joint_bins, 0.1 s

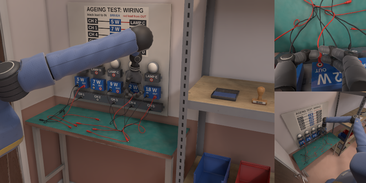R joints 113 46 -121 88 -68 18 46, 871 -382 193, 8 12 -99, 6 99 13, 0, tips 0 -13 159, 15 4 160, -15 13 160. Torso joints 685. Base. Camera -706 -1167 817, 86 41 -32, 43 -90 0

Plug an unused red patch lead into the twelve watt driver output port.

127 127 128 126 128 128 127 0 128 128 128 128 128 128 128 128 128 128 128 128 128
